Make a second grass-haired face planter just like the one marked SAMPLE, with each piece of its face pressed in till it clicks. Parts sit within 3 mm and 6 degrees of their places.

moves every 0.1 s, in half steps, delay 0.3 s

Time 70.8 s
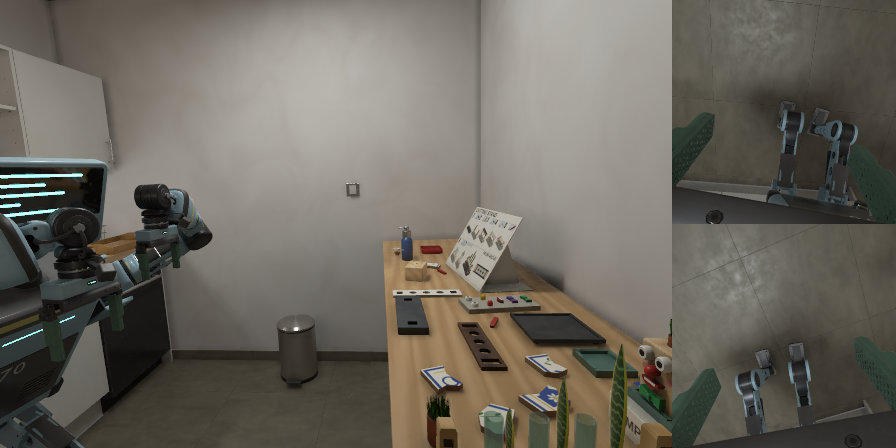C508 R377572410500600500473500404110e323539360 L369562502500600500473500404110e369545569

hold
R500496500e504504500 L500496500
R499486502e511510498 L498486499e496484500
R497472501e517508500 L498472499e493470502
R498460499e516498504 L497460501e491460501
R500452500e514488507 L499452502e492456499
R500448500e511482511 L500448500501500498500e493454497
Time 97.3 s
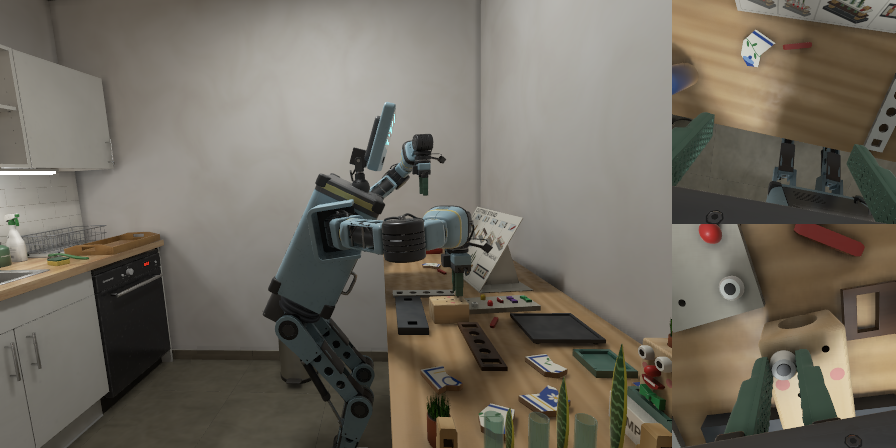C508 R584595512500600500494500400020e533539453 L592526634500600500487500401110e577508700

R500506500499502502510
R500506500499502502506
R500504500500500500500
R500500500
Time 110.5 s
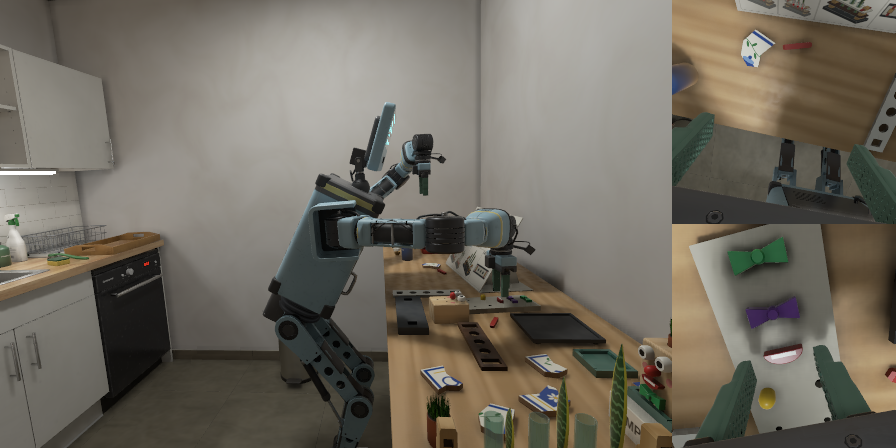C508 R623601526500600500499500400048e564542477 L592526634500600500487500401110e577508700

R501526498e500506500
R500516500
hold
hold
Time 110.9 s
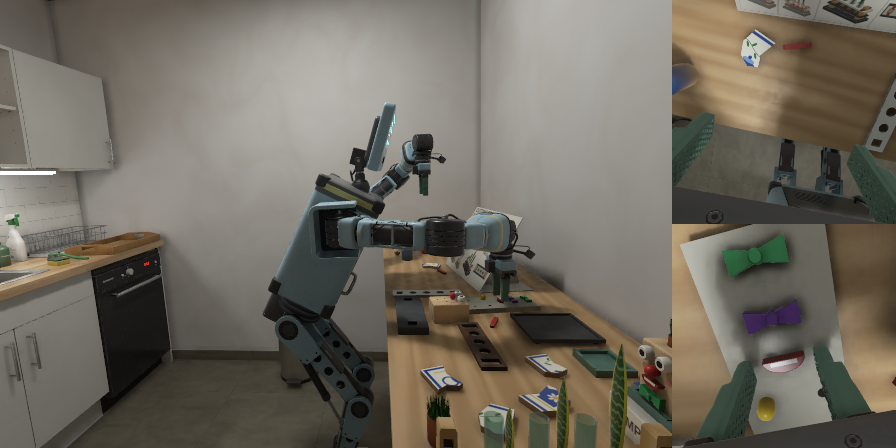C508 R623606526500600500499500400048e565544477 L592526634500600500487500401110e577508700

R500500500500498500460
R500500500500498500460
R500500500500500500460
R500500500500500500490
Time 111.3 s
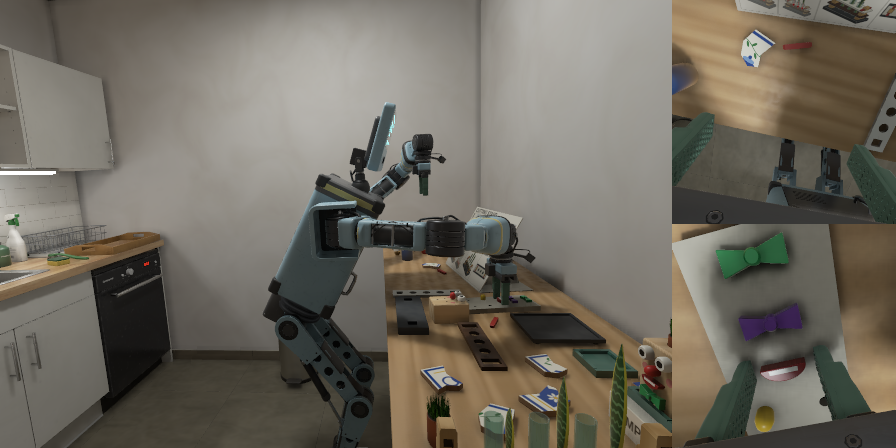C508 R624608526500600500499500400048e565544477 L592526634500600500487500401110e577508700

R500500500500500500490
R500500500500500500490
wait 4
R498474499
R496446499
R483422494500502500500
R462416488500502500500e474458473
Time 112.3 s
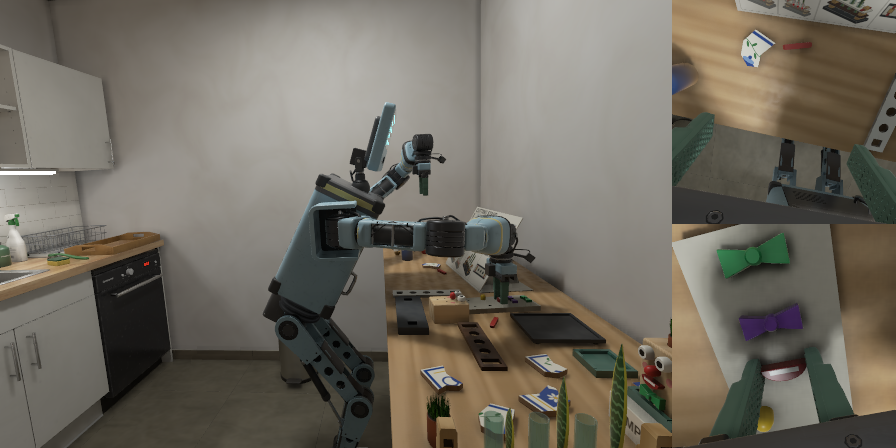C508 R624608526500600500500500400034e565544477 L592526634500600500487500401110e577508700

R436432478500502500500e455466455
R414460468e440482443
R405482463502504501500e429492439
R399498460
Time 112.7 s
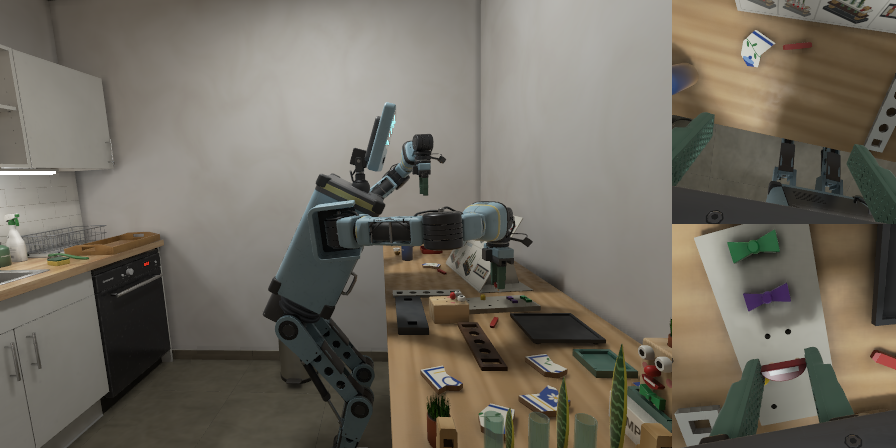C508 R619593525501600500499500400034e561537473 L592526634500600500487500401110e577508700

R399500462499504502500
R401504463
R404504464499502502500
R412508467501504503500
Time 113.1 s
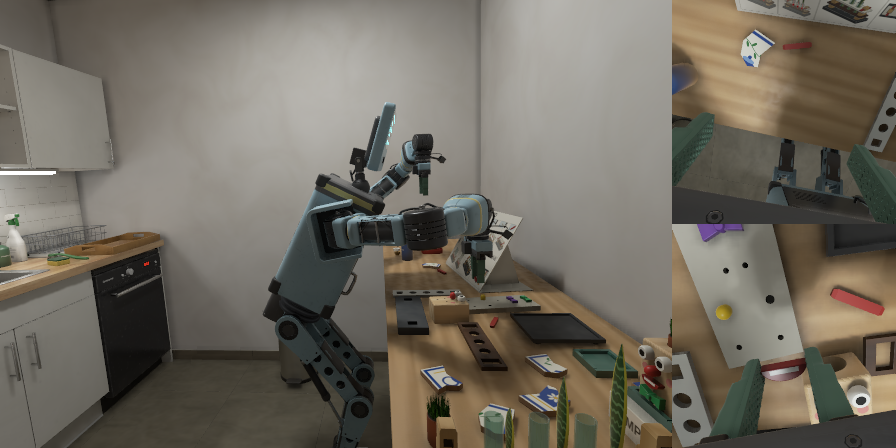C508 R599587517501600500497500400034e546535460 L592526634500600499487499401110e577508700

R440524478
R470536489
R491528497
hold
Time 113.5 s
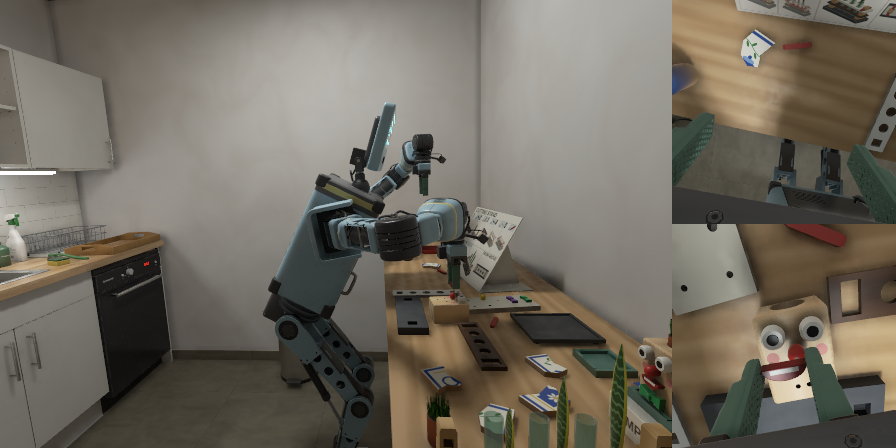C508 R578588509501600500494500400034e527538451 L592526634500600499487499401110e577508700

hold
hold
R500504500500496500500
R500508500500492500500
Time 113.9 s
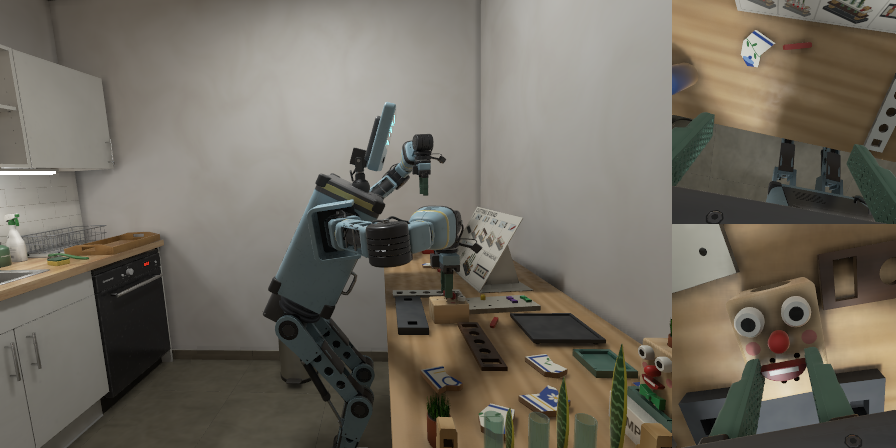C508 R574593508500600500494500400034e524540450 L592526634500600500487500401110e577508700

R500514500
R500516500
R500510500
hold
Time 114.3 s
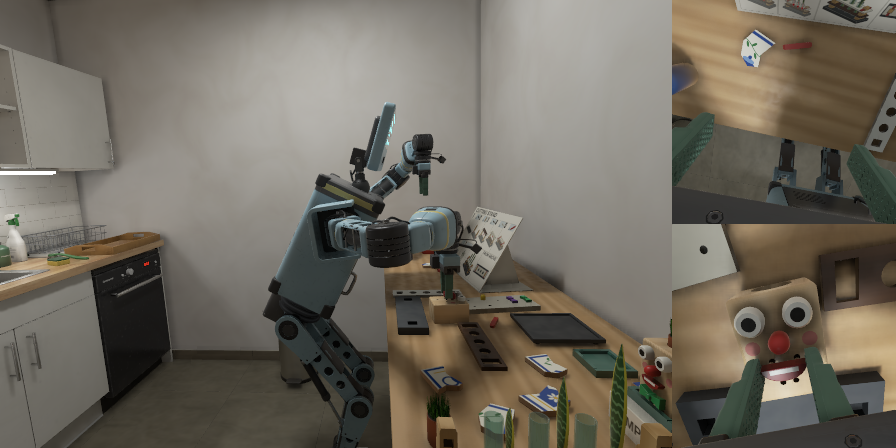C508 R574594508500600500497500400034e524540450 L592526634500600500487500401110e577508700

hold
R500506500500500500510
R500506500500500500507
hold
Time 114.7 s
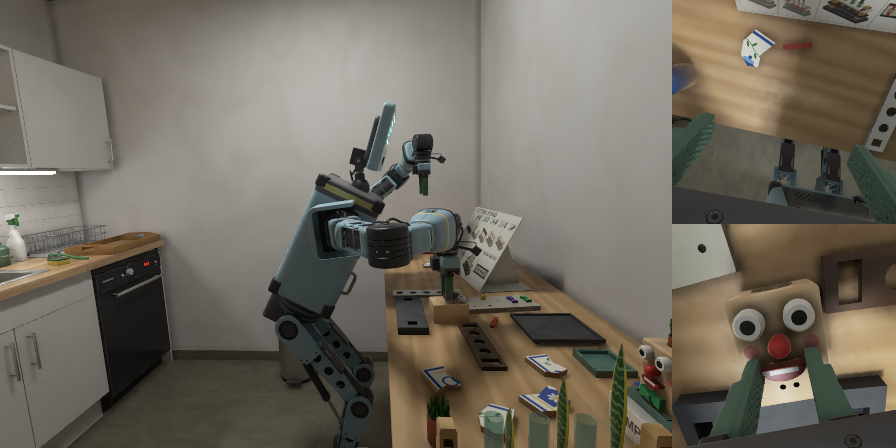C508 R574595508500600500497500400034e524541450 L592526634500600500487500401110e577508700

hold
R502486501
R506462502e506480502
R533458510500498500512
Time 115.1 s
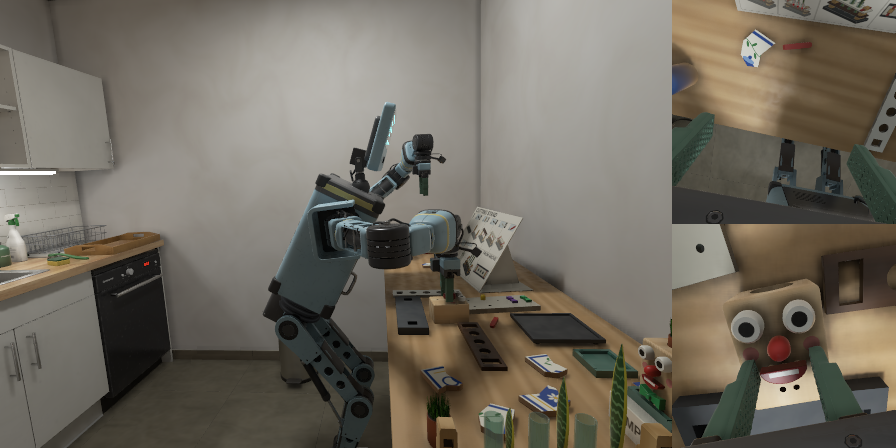C508 R574596508500600500497500400041e524541449 L592526634500600500487500401110e577508700

R571476520
R599494526500500500500
R607500527
R607498527e584488550
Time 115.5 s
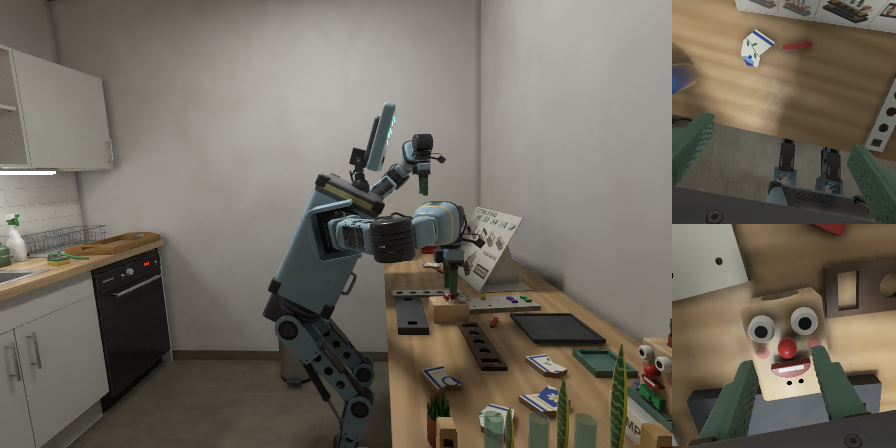C508 R579589509500600500498500400052e527538451 L591526634500600500487500401110e577508700

R607498527499498497500
R607498527
R605500528
R607500527
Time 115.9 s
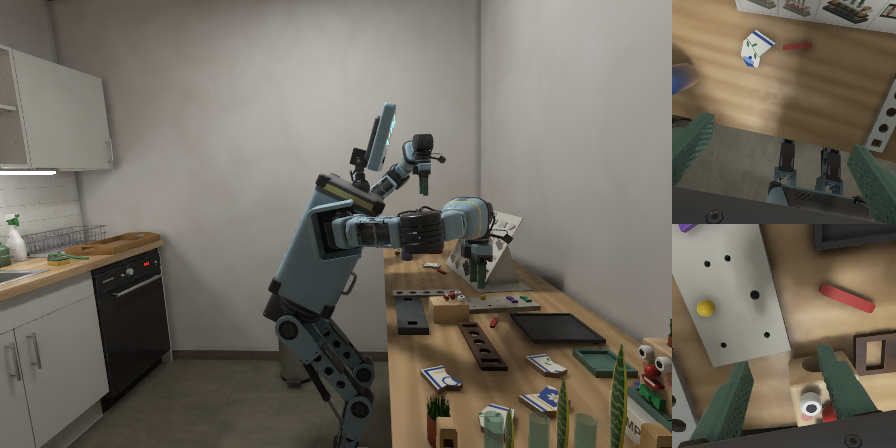C508 R603589515499600500498500400053e545536460 L592526634500600500487500401110e577508700

R607498527e567496578
R599512526e560500580
R590538523
R565558514
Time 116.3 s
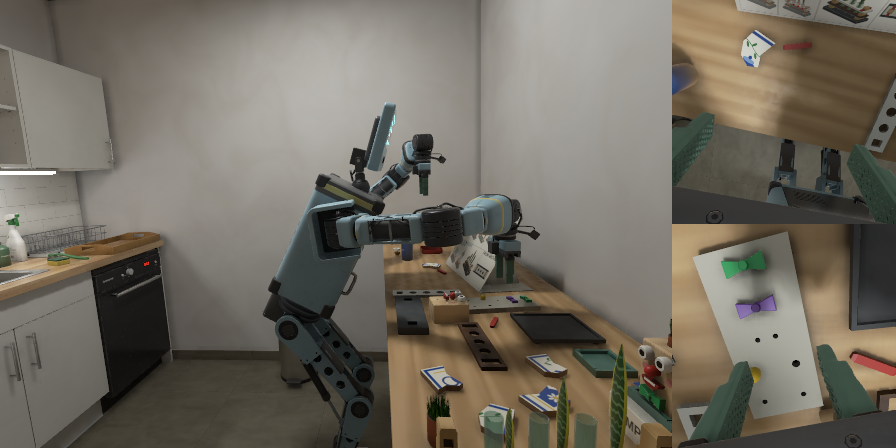C508 R626589522500600500498500400053e562536474 L592526634500600500487500401110e577508700

R532562506499498497500
R509546499
R501522498
hold
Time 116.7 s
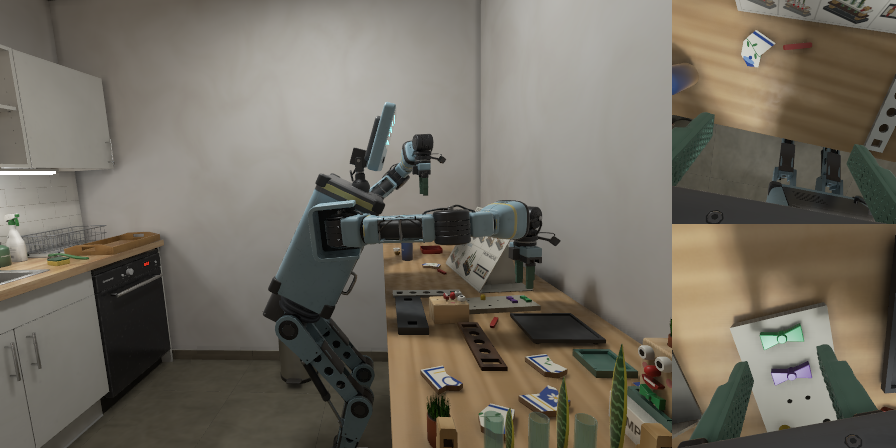C508 R643597526500600500499500400053e574540491 L592526634500600500487500401110e577508700

hold
hold
R502512501
R502524501
R502528501
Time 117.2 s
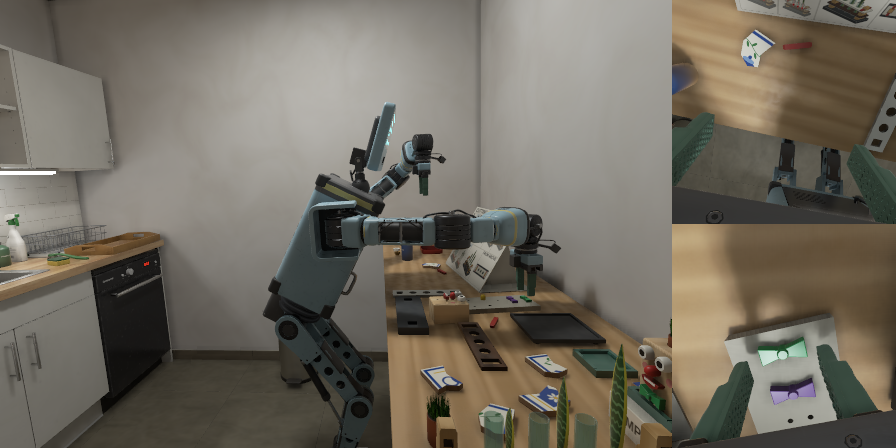C508 R644602526501600500499500400053e574543492 L592526634500600500487500401110e577508700

R500524500
R500514500
hold
hold
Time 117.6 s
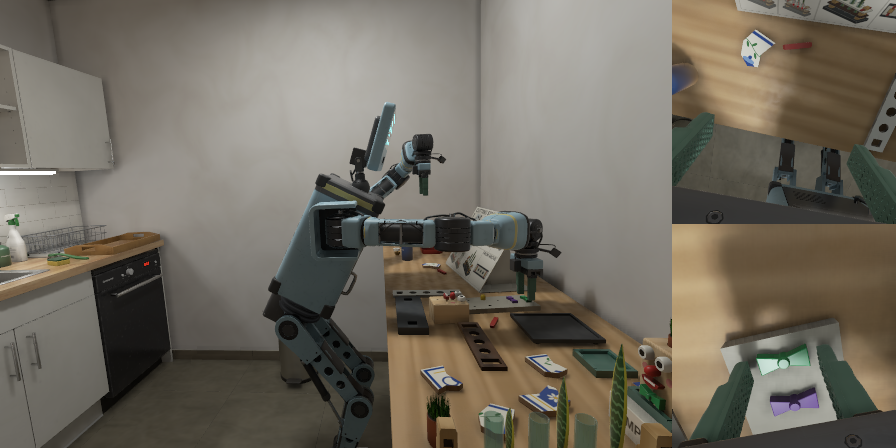C508 R644606526501600500499500400053e574545492 L592526634500600500487500401110e577508700

R500500500500500500460
R500500500500500500460
R500500500500500500460
R500500500500500500490
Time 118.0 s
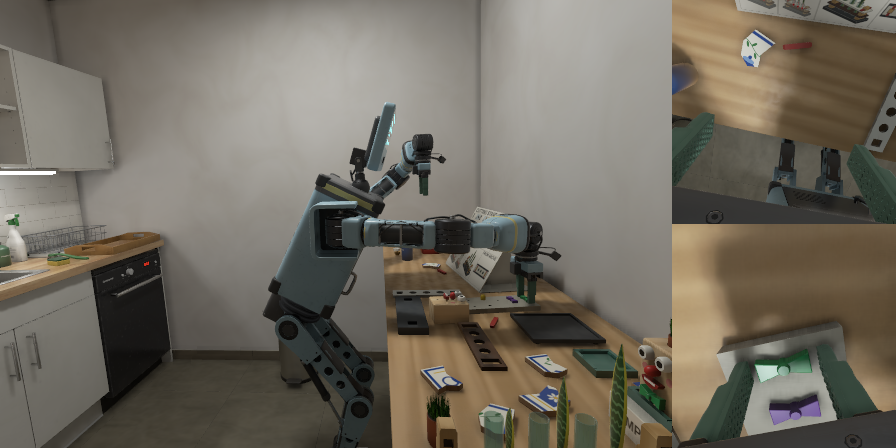C508 R644608526501600500499500400053e575546492 L592526634500600500487500401110e577508700

R500500500500500500490
R500500500500500500490
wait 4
R500474500
R496444499e500464496
R481422495
R459416491
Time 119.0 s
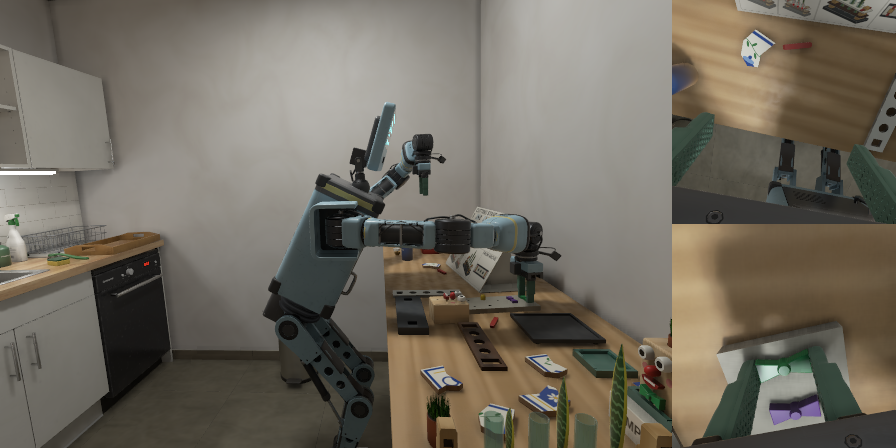C508 R644608526501600500499500400041e575546492 L592526634500600500487500401110e577508700

R431434485501502503500
R410460479
R398484475502502501500e439488422
R394496475500502500500e434490426
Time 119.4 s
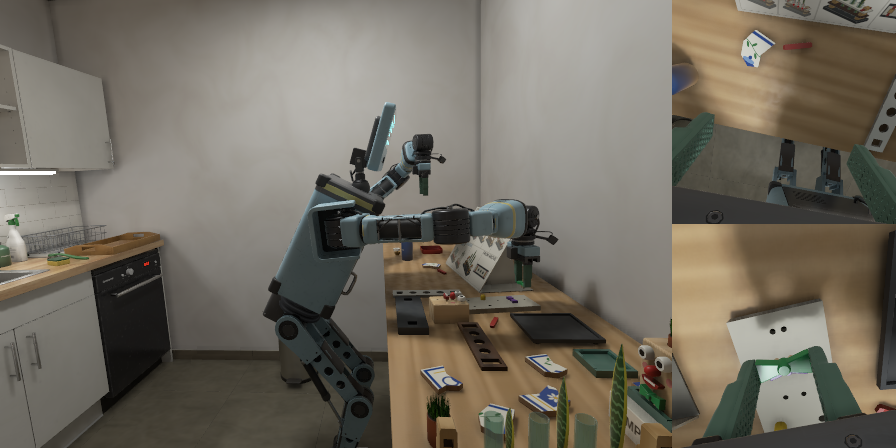C508 R639592525501600499499499400041e572538487 L592526634500600500487500401110e577508700

R391500477499504502500
R393502477
R394502475501502503500
R392502475
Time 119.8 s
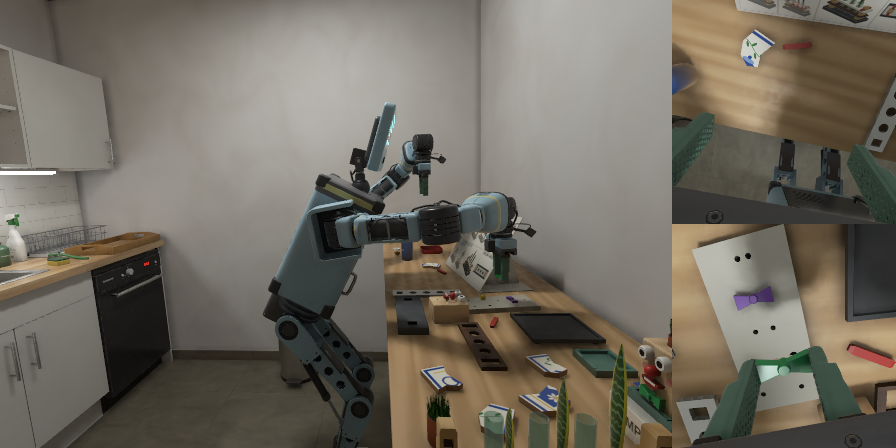C508 R618587520502600500498500400041e558534471 L592526634500600500487499401110e577508700

R392502475502502501500
R394502475e417502459
R398504477499502502500
R405508480
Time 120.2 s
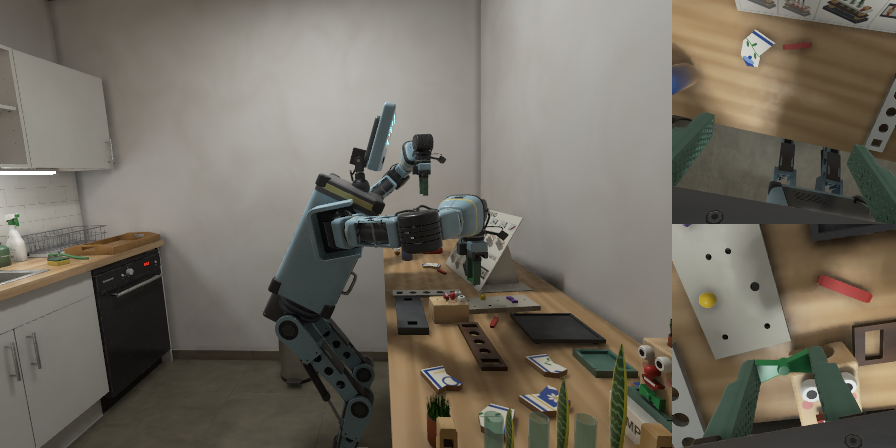C508 R594587514501600500496500400041e542536458 L592526634500600499487499401110e577508700

R435524484499502502500
R469536493
R491526497
R498510499
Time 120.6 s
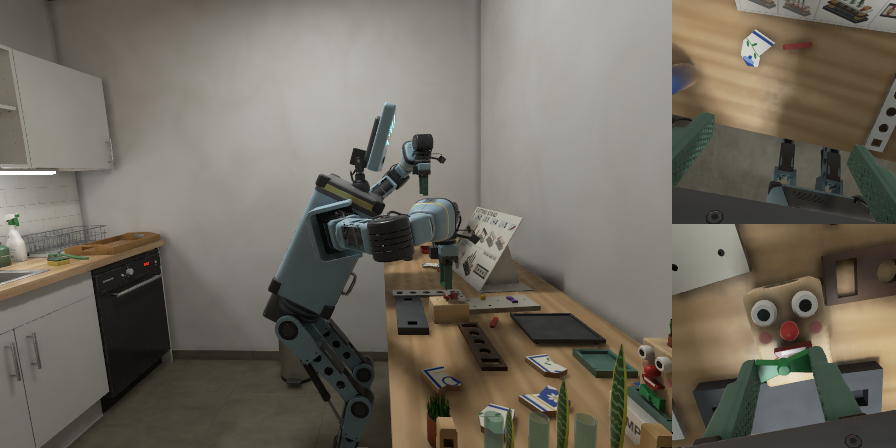C508 R572588509502600499494499400041e523538450 L592526634500600499487499401110e577508700

hold
hold
R500506500
R500512500
